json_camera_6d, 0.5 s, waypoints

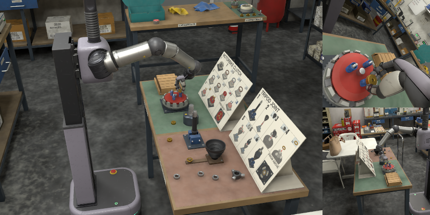R 112 -100 2143, 2 86 51, -63 -39 67, 17, tips 12 25 104, 21 55 105, 4 54 104, -8 36 47. Base. Camera 1123, -2 -86 -52
{"arm": {"position": [0.112, -0.100, 2.143], "rotation": [-0.776, 0.339, -0.532, -0.630, -0.386, 0.674], "gripper": 0.017, "thumb": [0.012, 0.025, 0.104], "index": [0.021, 0.055, 0.105], "middle": [0.004, 0.054, 0.104], "ring": [-0.008, 0.036, 0.047]}, "base": [0.000, 0.000, 0.000]}

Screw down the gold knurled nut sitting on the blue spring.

{"arm": {"position": [0.112, -0.101, 2.143], "rotation": [-0.875, -0.237, 0.423, 0.484, -0.465, 0.741], "gripper": 0.002, "thumb": [0.015, 0.047, 0.096], "index": [0.018, 0.043, 0.102], "middle": [0.004, 0.044, 0.101], "ring": [-0.008, 0.036, 0.047]}, "base": [0.000, 0.000, 0.000]}
